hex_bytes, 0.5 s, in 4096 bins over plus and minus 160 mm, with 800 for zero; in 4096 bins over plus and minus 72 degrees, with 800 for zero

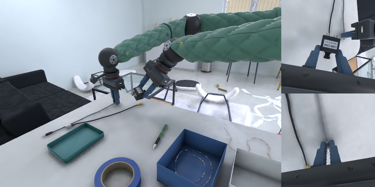R -134 342 686, 4 100 4, -68 0 73, 9. L -3 266 617, -59 79 15, -41 -45 79, 39. Camera 364, -2 41 91, 100 5 0

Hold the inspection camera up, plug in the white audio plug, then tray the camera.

82F7D6573A3084495EFFF7A1ABE8D18447F5854BBB
